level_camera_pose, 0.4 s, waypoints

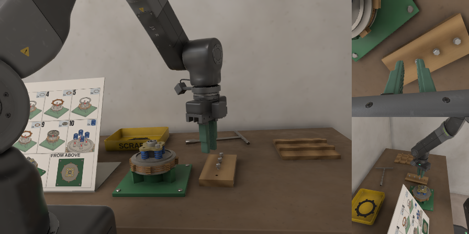R 65 228 682, -1 100 -1, 65 1 76, 19. Base. Camera 1128, -2 21 98, 100 8 0
R516557421499600499565501576019 B500500500

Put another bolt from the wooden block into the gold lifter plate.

R520565422500600500559500580019
